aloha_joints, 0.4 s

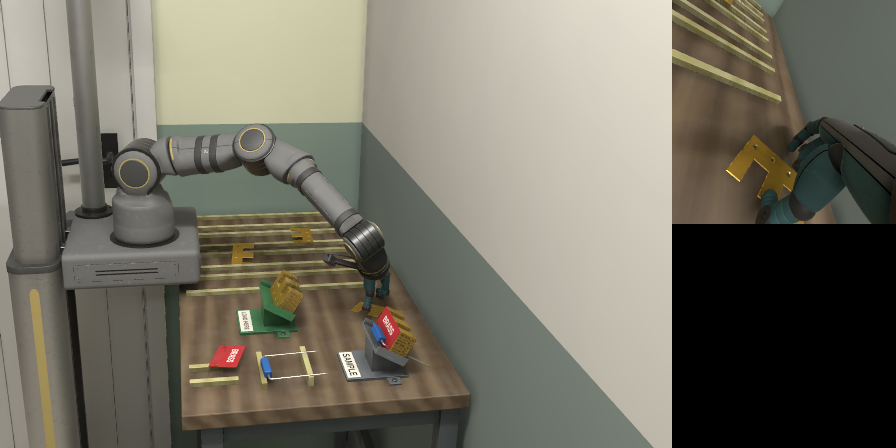R joints 14 72 -45 61 -96 -80 62, 534 -218 863, -2 3 -100, 64 77 1, 33, tips 13 8 92, 13 71 93, 6 36 62. Torso joints 591. Base. Camera 139 -1703 1626, 19 92 -36, 98 -19 3
[0.242, 1.265, -0.780, 1.063, -1.678, -1.403, 1.074, 0.41, 0.013, 0.008, 0.092, 0.013, 0.071, 0.093, 0.006, 0.036, 0.062, 0.591, 0.000, 0.000, 0.000]

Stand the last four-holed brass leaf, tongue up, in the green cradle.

[0.251, 1.283, -0.783, 1.024, -1.687, -1.400, 1.037, 0.41, 0.013, 0.008, 0.093, 0.013, 0.071, 0.093, 0.006, 0.036, 0.062, 0.591, 0.000, 0.000, 0.000]
